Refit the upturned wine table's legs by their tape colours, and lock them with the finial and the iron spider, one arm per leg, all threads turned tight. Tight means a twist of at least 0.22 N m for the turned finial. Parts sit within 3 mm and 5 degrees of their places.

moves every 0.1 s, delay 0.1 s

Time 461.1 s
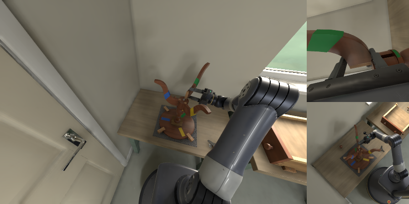C548 R559616376411503545506600505061e580552301

R499504499
R500504499
R500503499
R500503499
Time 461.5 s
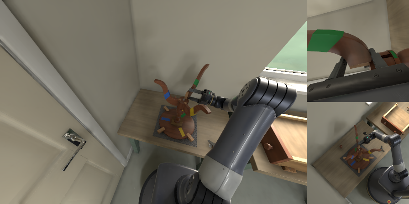C548 R559618376411503545506600505061e581553302

R499503499
R499503499
R500503499
R500503498
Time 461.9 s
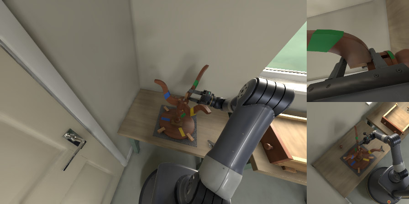C548 R559620376411503545506600505061e581554303

R500503498
R500504499
R499505499
R500505499
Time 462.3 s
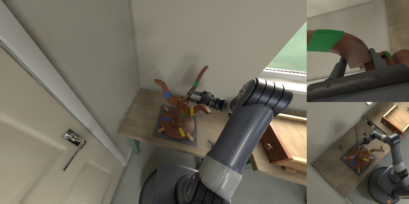C548 R559622376411503546506600505061e582555304

R500504498
R500504499
R500505499
R500505499
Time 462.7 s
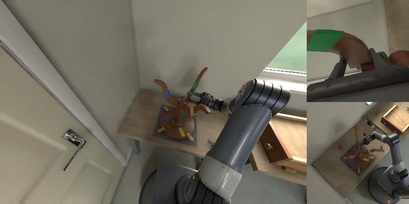C548 R559625376411503545506600505061e583556305

R500504499
R500504499
R500504498
R500504498
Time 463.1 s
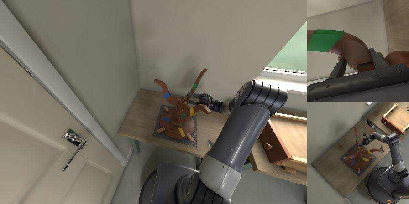C548 R559627376411503545506600505061e583557306

R500505499
R500505499
R500505499
R500505498
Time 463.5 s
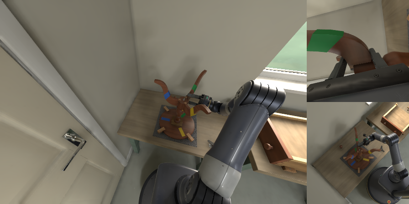C548 R559629376411503545506600505061e584559307

R500504498
R500504498
R500505498
hold
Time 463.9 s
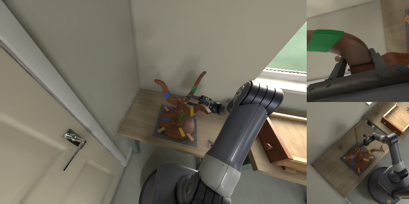C548 R559631376411503546506600505061e585560308

hold
R500500499
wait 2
R500500498500500500517
hold
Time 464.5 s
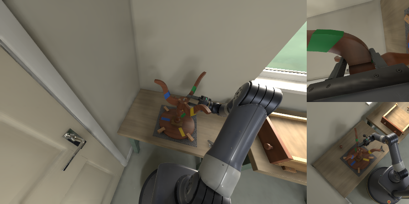C548 R559632376411503546506600505061e585560308

hold
hold
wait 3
R500499499
R505499495
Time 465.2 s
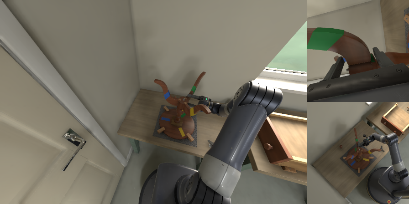C548 R559632376411503545506600505078e585560308

R513499489500501499500
R519501484498501496514
R521504479494501492500
R520507477491502488500
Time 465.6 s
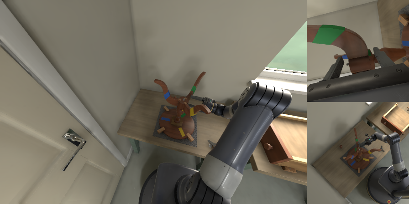C548 R566633369412510546512599501090e588558303

R517510477489502486500
R516512478488503485500
R516514479489503485500
R516515479489503485500
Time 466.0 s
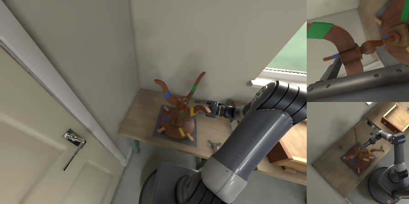C548 R574638360419536546533593484092e587549294

R517517479488504485500
R517519479489504485500
R518521479489504485500
R519524479488504484500
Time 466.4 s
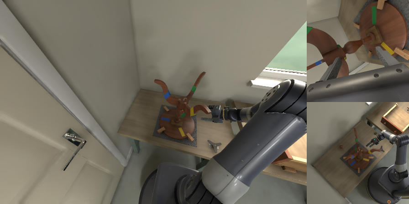C548 R582647351433561542551579466092e584544288

R519525480488503485500
R519526481488503485500
R520527480488504485500
R519526479488503485500
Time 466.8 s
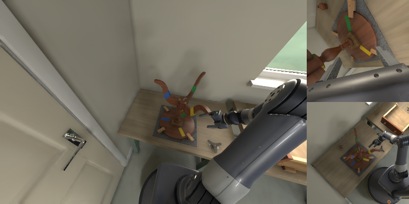C548 R591658342452581533564558450092e583543286

R519524479488503485500
R519523477487503485500
R519521476487504486500
R519518475488504485500
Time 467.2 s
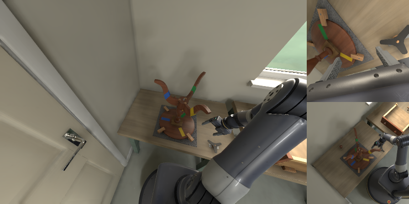C548 R599669332472594518572533438092e582543287

R519515474488504485500
R519515476489504485500
R518518479491504486500
R513519485494503490500
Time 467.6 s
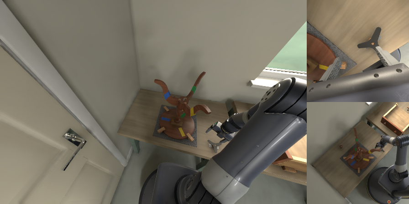C548 R605675320494600504571507430092e579543287

R507519491496501494500
R503515495498500497500
R501507498
R500501499
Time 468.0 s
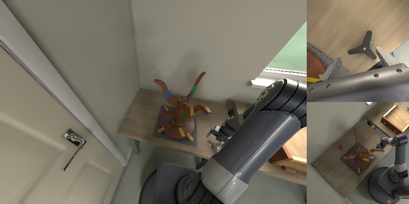C548 R610682320500600500571500430092e585547292

hold
hold
R500505499500501500500
R501511498
R501514498
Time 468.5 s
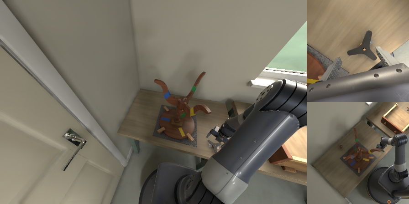C548 R607683317500600500570500428092e583547291

R501514498
R500513499
R500512500
R500508500
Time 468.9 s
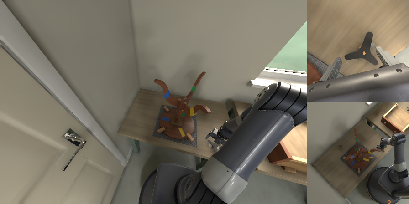C548 R610691319500600500571500429092e589553296

R500505499
hold
hold
R499499500500500499460
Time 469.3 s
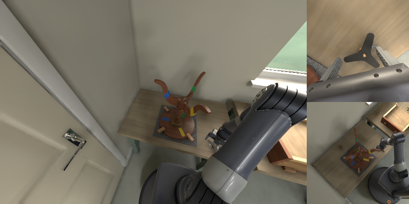C548 R610692319500600500571500429092e590554297

R499500500500500499460
R500500500500500500460
R500500499500500500460
R500500499500501500490
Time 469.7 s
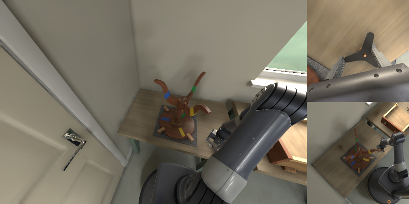C548 R610692319500600500571500429073e590554297

R500500499500500500490
R500500500500500500490
hold
hold
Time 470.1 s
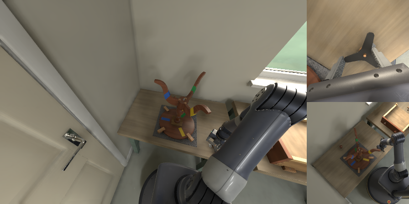C548 R610692319500600500570500429072e590554297

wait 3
R500497499
R500493499
R500489499
R500485500
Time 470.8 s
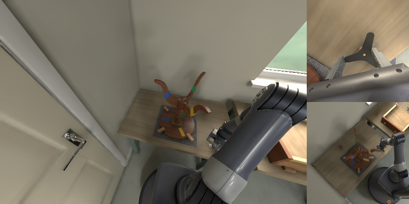C548 R610690319501600500570500429072e588552295

R499473502500499501500
R498462507
R494458517499497501500
R489458527498494502500
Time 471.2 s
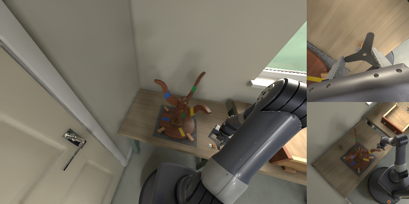C548 R609675323499600499572500431072e581544290

R484460532498493503500
R481461533498493503500
R479461532497493503500
R478461529497493503500
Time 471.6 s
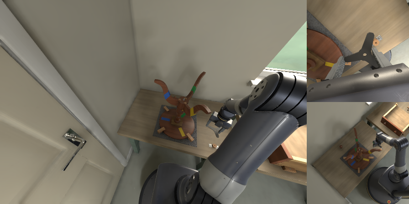C548 R601658337496600495579500439072e571539289

R478460526497494503500
R477458524496495503500
R476458521496495502500
R474458520497495501500
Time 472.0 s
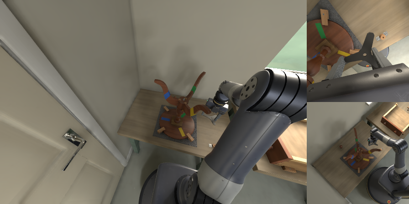C548 R591640348493599489584500446072e564537289

R472458521499494500500
R471461521501494500500
R468464522502493499500
R466466522503493498500
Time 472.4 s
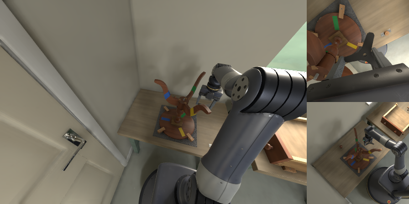C548 R580624357494599488588499453072e559536288

R463467521504492498500
R461470520505492499500
R457473519506492499500
R456478517506491499500
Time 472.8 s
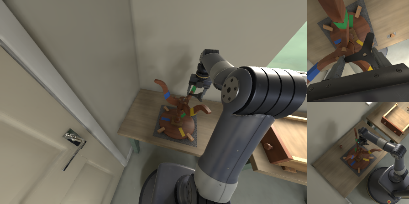C548 R560610367499600495594499465072e551535287

R463494513505492500500
R474511508504495500500
R486520503
R495519500501499500500
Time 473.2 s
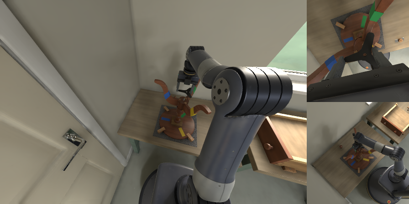C548 R548611371500600501596500473072e547535287

R500512499
hold
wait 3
R501499499
R502499499
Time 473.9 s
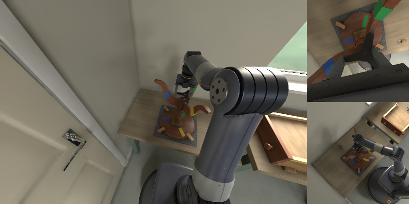C548 R548615371500600501596500473072e546535288

hold
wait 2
R500500498
R500501496
R499502495
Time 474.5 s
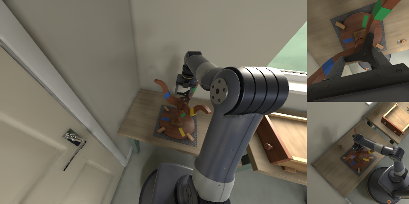C548 R548615371500600501596500473072e546535288

R499503495500499500500
R500503495
R500502495
R500502496
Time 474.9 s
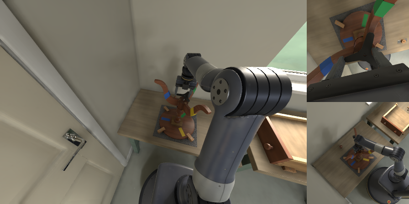C548 R548617369500600501597500474072e546534287

R499502496
R500503496
R500503497
R500502498
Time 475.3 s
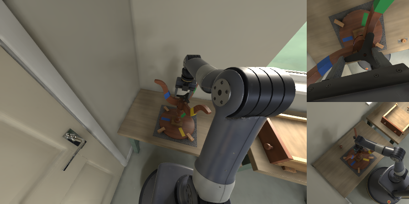C548 R547618368500600501597500474072e546534286

R500502498500499500500
R500503498
R500504498
R501504499
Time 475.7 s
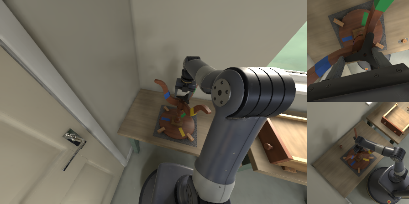C548 R547620368500600501597500475072e546534286

R501504499
R501504499
R500504499
R500504499
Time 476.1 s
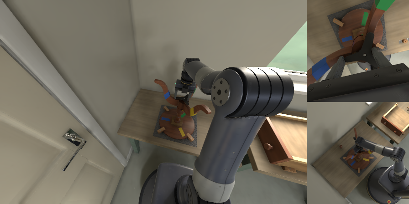C548 R547622368500600501597500475072e546534287

R500504499
R501504500
R501504500
R501505500
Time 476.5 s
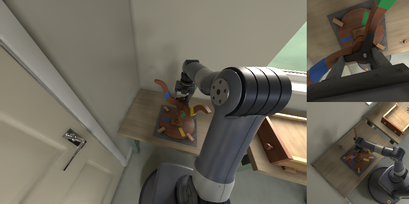C548 R547624368499600501597501475072e546535287

R500499500500500500500
R500499500500500499500
hold
hold
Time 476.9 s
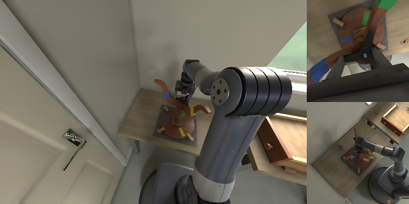C548 R547623368500600501597501475072e546535287

hold
hold
R500500499500500500510
R500500499500501500507
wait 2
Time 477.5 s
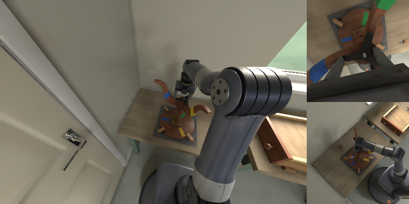C548 R547623368499600501597501475079e546535287

hold
R500500499
R500498499
R500485499
R502471499500500500483
R511467499499500500500
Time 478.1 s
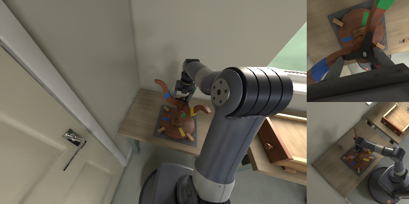C548 R547619368500600501597501474079e546534285

R519471499
R516482499499501500500
hold
hold
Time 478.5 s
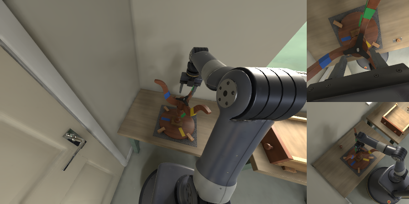C548 R553609368500600500596500474062e548533284

hold
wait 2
B502502500
B510508500
B521516501
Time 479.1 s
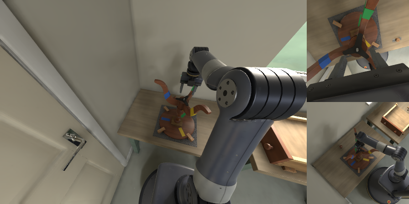C548 R552609368500600500596500474062e547533286

B531525501
B539532501
B545536501
B547538501
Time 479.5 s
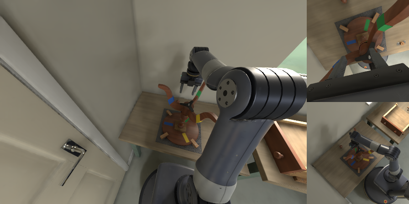C548 R549611375500600500596500474062e543535296

B545537501
B540532501
B532526501
B523519501
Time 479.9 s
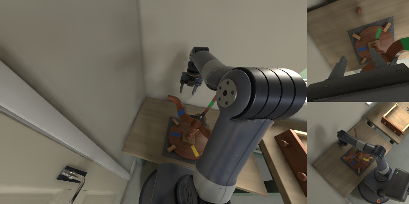C548 R545609372500600499597500474062e540533290

B512510501
hold
hold
hold
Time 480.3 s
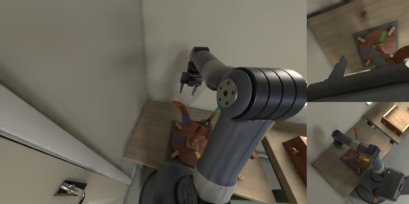C548 R554611366500600500597500474062e549535283

hold
hold
hold
R503509502500499500500
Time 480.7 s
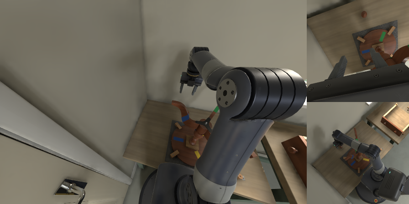C548 R553611368500600500597500474062e548535284

R507519506500497500500
R510529510500496500500
R512536513500495500500
R514543515500494500500
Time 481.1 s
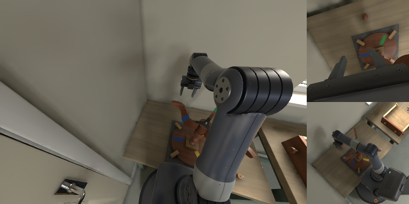C548 R557623372500600499598500479062e550539292

R516547515500495500500
R517549516500495500500
R516548516500495500500
R517548516500494500500
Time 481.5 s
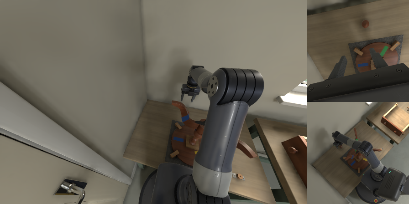C548 R563642378500600498599500487062e553545301

R518546516500494500500
R520547516500494500500
R520544516501494500500
R517542514502494500500
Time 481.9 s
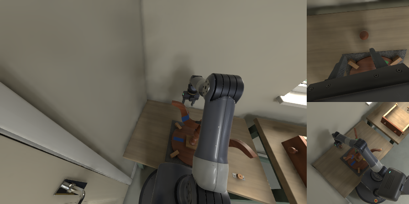C548 R572666386500600498600500497062e559561317

R513537511502495499500
R508529506
R503522502501499500500
R501512500
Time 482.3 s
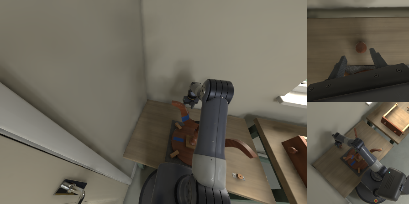C548 R576679390500600499600500502062e562570323

R500503499501500500500
hold
hold
R504508497
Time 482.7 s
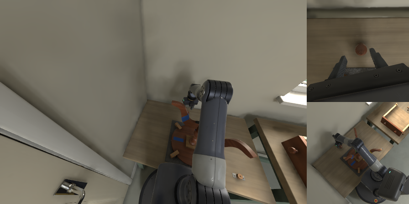C548 R576680390500600500600500502062e562570323

R507517496
R507522496
R504521497
R501520498
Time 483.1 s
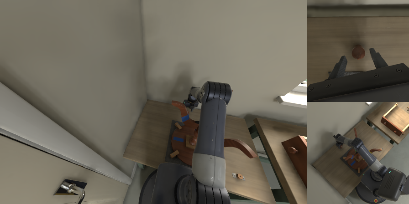C548 R578689389500600500600500502062e564575325

R500517499
R500512500
R500507500
hold
